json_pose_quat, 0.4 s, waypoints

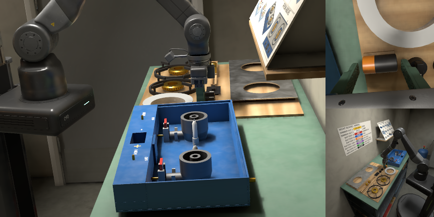R 555 85 866, -1 -1 -100, -26 97 0, 72. Base. Camera 1037 -1394 1416, -36 87 -34, 93 35 -8
{"arm": {"position": [0.555, 0.085, 0.866], "rotation": [0.003, 0.129, -0.992, 0.002], "gripper": 0.072}, "base": [0.000, 0.000, 0.000]}

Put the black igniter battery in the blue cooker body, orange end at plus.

{"arm": {"position": [0.555, 0.085, 0.867], "rotation": [0.001, 0.127, -0.992, 0.000], "gripper": 0.032}}
